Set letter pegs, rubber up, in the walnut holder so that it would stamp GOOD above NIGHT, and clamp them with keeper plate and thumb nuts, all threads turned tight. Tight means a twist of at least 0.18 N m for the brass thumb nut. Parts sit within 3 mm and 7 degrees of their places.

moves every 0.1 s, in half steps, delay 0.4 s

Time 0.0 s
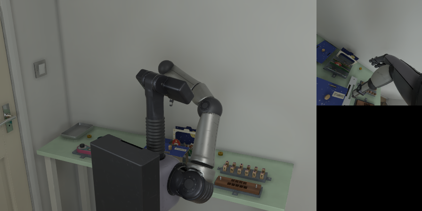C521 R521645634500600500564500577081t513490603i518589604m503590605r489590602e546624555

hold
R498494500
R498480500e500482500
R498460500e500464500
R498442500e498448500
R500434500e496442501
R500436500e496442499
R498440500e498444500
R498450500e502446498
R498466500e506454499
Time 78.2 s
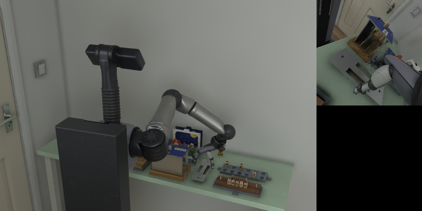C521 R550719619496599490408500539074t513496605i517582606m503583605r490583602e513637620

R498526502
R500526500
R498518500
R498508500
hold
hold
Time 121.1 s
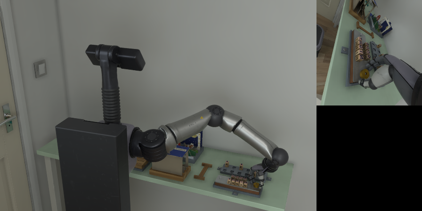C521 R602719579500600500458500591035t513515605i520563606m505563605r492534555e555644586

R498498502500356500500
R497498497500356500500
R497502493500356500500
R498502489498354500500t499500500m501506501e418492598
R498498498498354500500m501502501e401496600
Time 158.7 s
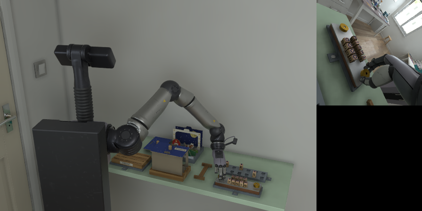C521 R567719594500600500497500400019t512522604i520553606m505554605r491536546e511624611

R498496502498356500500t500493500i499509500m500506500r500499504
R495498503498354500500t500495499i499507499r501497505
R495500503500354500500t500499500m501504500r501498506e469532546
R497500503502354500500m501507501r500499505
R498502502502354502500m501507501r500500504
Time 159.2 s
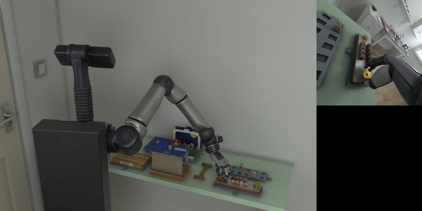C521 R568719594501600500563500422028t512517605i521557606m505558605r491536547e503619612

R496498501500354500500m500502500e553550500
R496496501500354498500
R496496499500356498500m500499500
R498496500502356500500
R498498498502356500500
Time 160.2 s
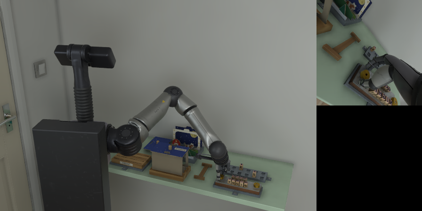C521 R567719595500600500549500587036t513515605i520563605m505563605r492534555e514631613

R498498498500356500500
R498498498500356500500
R498498498500356500500
R498498500500356500500
R498498500500356500500
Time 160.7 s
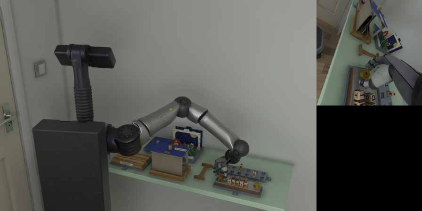C521 R567719595501600499441501581036t513515605i520563605m505563605r492534555e523641607

R498498500500356500500
R498498500500356500500e445506561
R498498500498356500500
R498498500498354500500
R498498500498354500500e406496571
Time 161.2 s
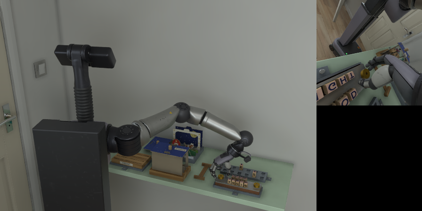C521 R567719594501600500400501491036t513515605i520563605m505563605r492534555e522649611

R500498500498354500500
R500498498498354500500e395492556
R498496498498362500500
R498494498498400500500e433484526
hold
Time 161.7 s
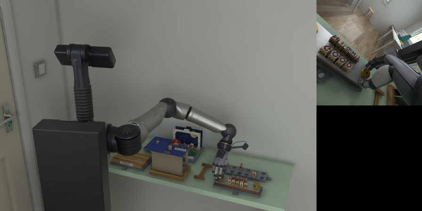C521 R567719594501600501456501410036t513515605i520563605m505563605r492534555e508649624

hold
hold
hold
R496498499500500498500
hold
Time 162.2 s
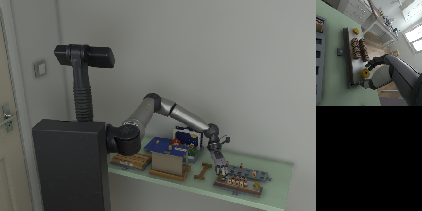C521 R567719594500600500528500404036t513515605i520563605m505563605r492534555e492646632

hold
hold
Rt500505500i500496500m500496500
R498496500500502500500
R498496500500504500500t500505500i500496500m500496500
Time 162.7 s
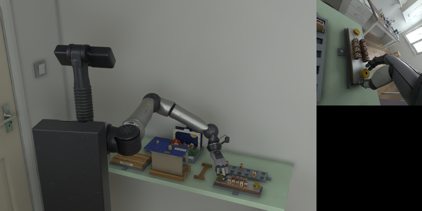C521 R567719594501600500529500404036t513515605i520563605m505563605r492534555e491646633

R498494500500506500500t500505500i500496500m500496500
R498496500500508500500t500505500i500496500m500496500
R498496500500518500500t500500499i500496500m500496500
R498498500500554500500t500499499i500496500m500496500
R498498500500596500500t500501500i500501500m500500501
R498500500500626500500t501507499i500500499m500499499
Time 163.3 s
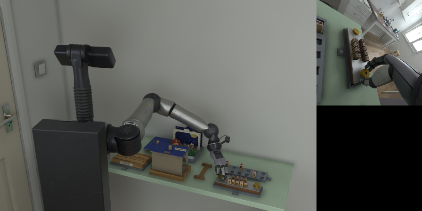C521 R567718594501600500527500404025t513521605i520558605m505559605r492534555e491646633

R498498500500640500500t501511498i500497499m500497498r500500498
R498498500500642500500t501512497i499495499m500495498
R498496500500644500500i499494499r500500497
R498496500502644500500m499494498
R498496500502644500500t502510498r500500498e584476419
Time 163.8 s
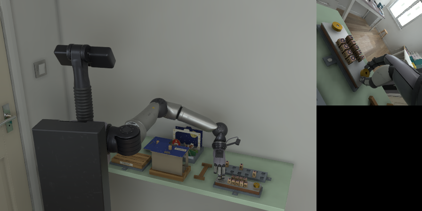C521 R567718595501600500484500401022t512522604i520556605m505556606r492534555e498651630

R498496500502644500500r500500498e573450414
R498496502502644502500m500495498r500500498
R498498502502644502500
R498498502502644502500r500500498
R498498502502644500500
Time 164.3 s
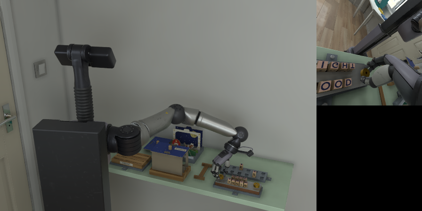C521 R567718595502600499408501461020t512524604i520556605m505556605r492534552e517654618

R498498502502644500500e495452487
R500496502502644500500m500496499r500501499
R500498502500644500500
R500498502500644500500
R500498502500644500500
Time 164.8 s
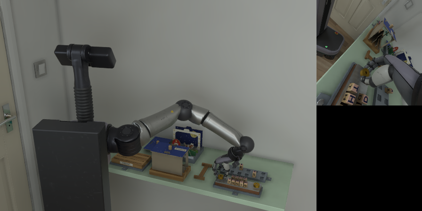C521 R567718595501600500425501566020t512523605i520556605m505555605r492534549e525645607

R500498502500644500500t501512497m500497499r500501499
R500498502500644500500
R500498502500644500500
R500498502500644500500
R500498500500644500500
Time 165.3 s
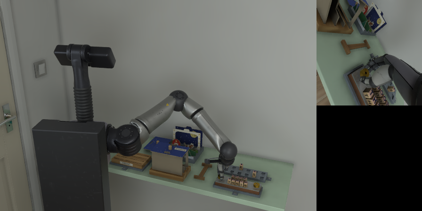C521 R567718595500600500518500598020t512523605i520555605m505554605r492535548e519635609

R500500500500644500500
R500500500500644500500
R500498502498644498500
R502498500498644498500
R500496500498644500500t504513497
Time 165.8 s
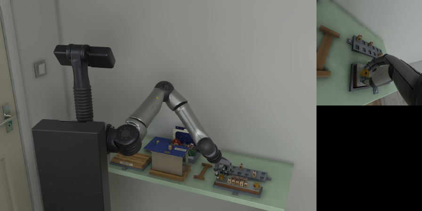C521 R567718594499600500593500536020t511522605i520555605m505554605r492536547e505627618

R500498502498644500500
R500498502500644502500
R500498502500642502500i499497499m500499499e560534481
R498498502500636502500
R498498502500598502500t504513496
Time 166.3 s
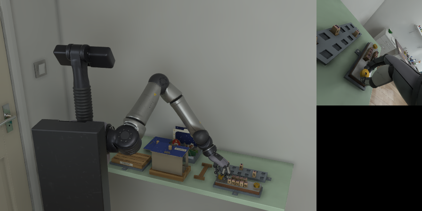C521 R567718594501600501579500439020t511522605i520554605m505554605r492536547e499618614

Rm500497500
hold
R500498500500504500500
Rt502509498m500497499
Rt502507498m500498499
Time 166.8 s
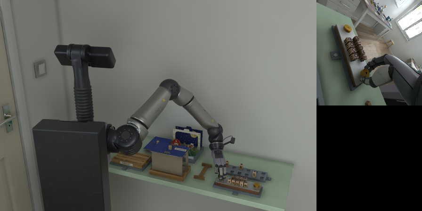C521 R567719594501600500501500400020t512523604i519556605m505556605r492536547e510623610

Rt501504499i500498499m500499499
R500498498500496500500t500501500i500501500m500500501
R500498498500472500500t500499500i500502500m500502500
R500498498500428500500t500498500i500503500m500503500
R500496500500390498500t501497500i500504500m500504500e454460506
R498496500500366498500t501494500i500505500m500506500r500499502
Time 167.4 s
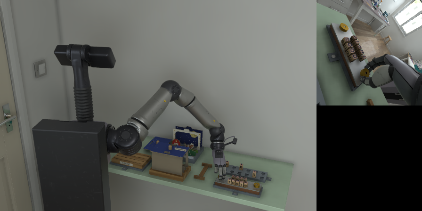C521 R567719594500600500497500400021t512523604i520556605m505556605r492536547e511624610

R498496502498358500500t501494500r500499504
R498498502498354500500t500497500r500499504
R497500503500354500500r500499505
R497500503500354500500r500499504e474554560
R499502504500354502500m501507501r500500503
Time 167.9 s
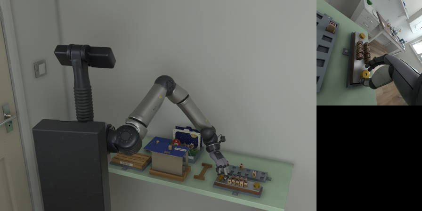C521 R568718594501600500554500416032t513517604i520562605m505561606r492535548e505619611

R498500502500354502500m501503500r500500502e536562521
R496496501502354500500
R496496499502356498500m500499500
R498496498502356498500
R500498498502356498500
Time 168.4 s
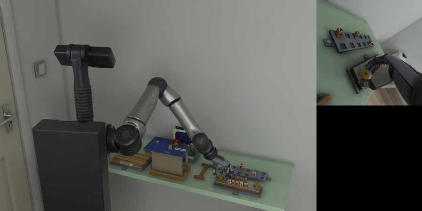C521 R568719595500600499600500504035t513515604i519563605m505564605r492534554e498623620

R500498498502354498500
R498498498502354500500
R498498498500356500500
R498498498500356500500
R498498500500356500500
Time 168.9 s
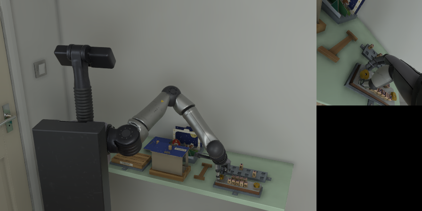C521 R567718595500600499549500587035t513515604i519563605m506563605r492534555e512631615

R496498499500356500500
R496498499500356500500e518536492
R497498497500356500500e511528498
R498498498500356500500
R498498498500356500500
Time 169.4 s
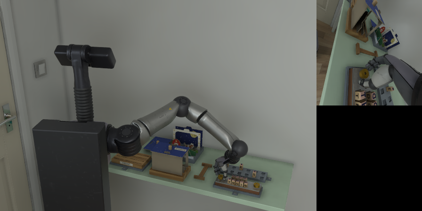C521 R567718595501600500450501586035t513515604i519563605m505563605r492534555e523641607

R498498500500356500500
R498498502500356500500
R498498500498354500500
R498498500498354500500
R498498500498354500500e407498575
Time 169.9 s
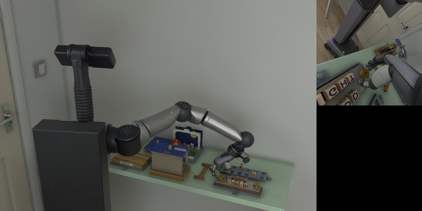C521 R567718594501600500400501502035t513515604i519563605m505563605r492534555e523647609

R498498500500356500500e395506574
R498498498500356500500
R498496498498354500500
R498496498498378500500e419472531
R497496497498422498500
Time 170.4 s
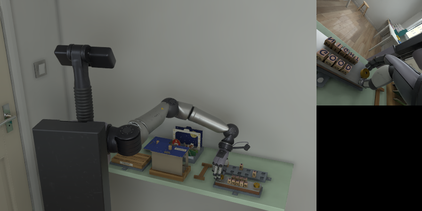C521 R567719595501600501447501415035t513515604i519563605m505563605r492534555e510648623

R498496498
hold
hold
hold
R496498499500502500500t500504500i500497500m500496500
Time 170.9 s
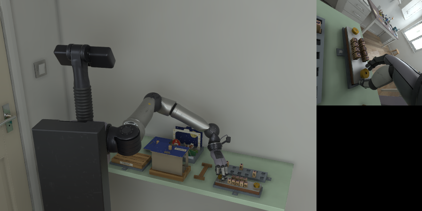C521 R567718594500600500527500404035t513515604i519563605m505563605r492534555e492645632

Rt500505500i500496500m500495500
R498498500500504500500t500505500m500495500
R498498500500506500500t500504500i500496500m500495500
R498498500500510500500t500504500i500496500m500495500
R498498500500518500500t500504500i500496500m500495500
R498498500500554500500t500499500i500496500m500500499
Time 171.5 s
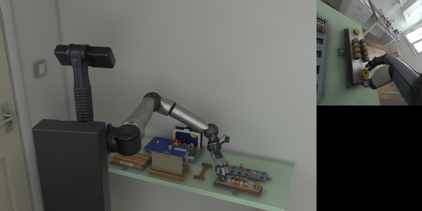C521 R567718594500600500529500404032t513517604i519561605m505561605r492534555e491645632

R498498500500594500500t500501499i500501500m500498499
R498500500500626500500t501506499i500499500m500496499r500500499
R498498500500640500500t501511497i500497499m500494498r500500497
R498498500500644500500t501512497i500495499m499493498
R496498499500644500500
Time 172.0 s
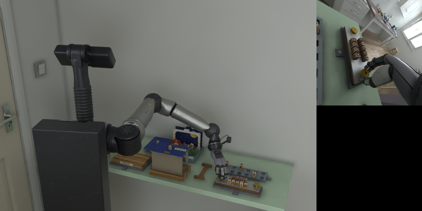C521 R567718594500600500517500401022t513521605i520556605m506556606r492534555e493646632

R496498499500644502500i499496499r500500498
R498496500502644502500r500500498e582484420
R498496500502644500500r500500498e569464422
R498496502502644500500e554446424
R498498502502644500500t502510498r500500498
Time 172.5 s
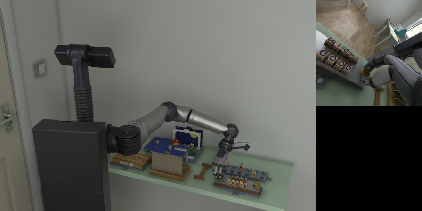C521 R567719595501600500430501428020t513523604i520555605m505556606r492534552e511653623

R497498503502644500500t502509498
R497498503502644500500t502507499i499497499m500495498r500501498
R499498504502644500500t501508498
R500496502502644500500t501510498m500495498e487450495
R500496502502644500500t501512497i500496499r500501499
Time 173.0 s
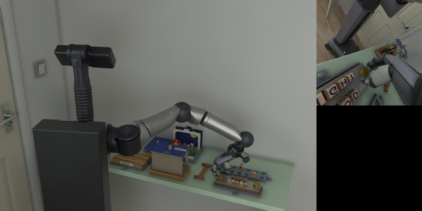C521 R567719594501600500402501521019t512523604i520555605m505555606r492534550e524647609

R500498500502644502500
R500498502500644502500
R500498502500644500500i499496499r500501499
R500498502500644500500
R498498502500644500500
